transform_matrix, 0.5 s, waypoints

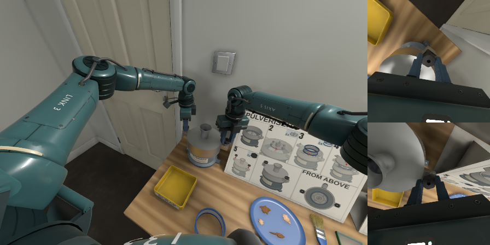R 557 15 163, 0 1 -100, 50 -87 -1, 28. L 579 215 162, 1 0 -100, 94 34 0, 28. Base. Camera 110 33 564, 74 30 -60, 38 -92 0
right matrix: 0.867 0.498 0.004 0.557 0.498 -0.867 0.010 0.015 0.009 -0.007 -1.000 0.163; gripper: 0.028
left matrix: -0.340 0.940 0.006 0.579 0.940 0.340 -0.005 0.215 -0.006 0.004 -1.000 0.162; gripper: 0.028
base: 0.000 0.000 0.000

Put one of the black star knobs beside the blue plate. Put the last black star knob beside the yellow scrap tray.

right matrix: 0.861 0.508 0.003 0.556 0.508 -0.861 0.011 0.015 0.008 -0.007 -1.000 0.177; gripper: 0.000
left matrix: -0.346 0.938 0.007 0.576 0.938 0.346 -0.005 0.214 -0.007 0.005 -1.000 0.176; gripper: 0.000
